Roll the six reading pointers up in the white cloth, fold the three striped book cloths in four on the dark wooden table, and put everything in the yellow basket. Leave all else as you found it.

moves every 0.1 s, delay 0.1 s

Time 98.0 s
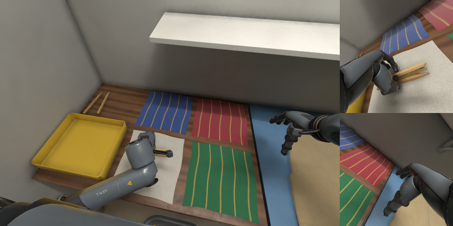C550 R591610319500600500519500598096t517487622i529606623m506607625r482607621e624527222 L479654327500600499510499400000t517466607i525445609m506456565r487458558e406612253 E511550

Lt500502500i500498500
Lt500503500i500497500
Lt500503500i500496500m500500501
Lt501505500i501493500m500501505r500501504
Lt501503500m500500506r500501505
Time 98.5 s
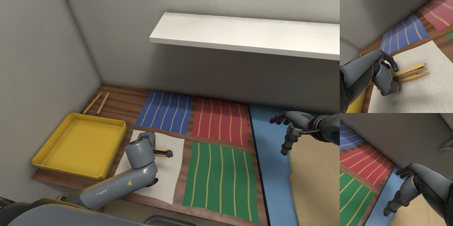C550 R591610319500600500519500598096t517487622i529606623m506607625r482607621e624527222 L479654327500600499510499400004t517469607i525441609m506456566r487458558e406612253 E511550

Lm500500506r500502506
Li500498500m500500505r500501505
hold
Lm500500502
hold
Lm500500501r500500501
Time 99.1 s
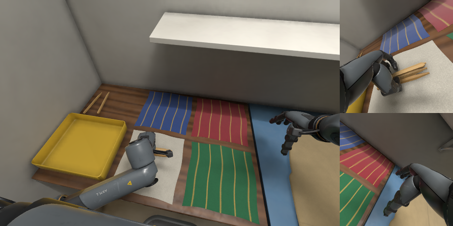C550 R591610319500600500519500598096t517487622i529606623m506607625r482607621e624527222 L479654327500600499510499400009t517472607i526435609m506456575r487460566e406612253 E511550

hold
L500499500
L500495500
L500491500
L500488501500498499500
L498486503500497499500
L495485510500495500500
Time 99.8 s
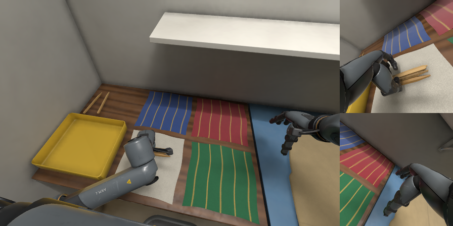C550 R591610319500600500519500598096t517487622i529606623m506607625r482607621e624527222 L479650327500600500512499401009t517472607i526435609m506457575r487460567e406612253 E511550

L491486518500493500500
L486488526500491500500
L482489530500489500500e506501517
L481490531500487500500e507501518
L480492530500486500500
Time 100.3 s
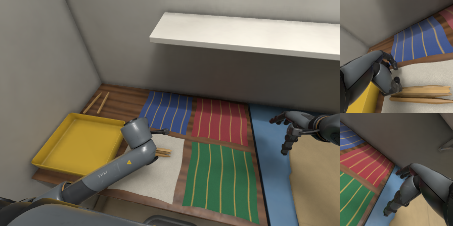C550 R591610319500600500519500598096t517487622i529606623m506607625r482607621e624527222 L472643340501600500528500404009t517472607i526435609m506457575r487460567e409613258 E511550

L480492528500485501500
L480493527500485501500
L479494528500485500500
L479495527500485500500
L478495526500485500500
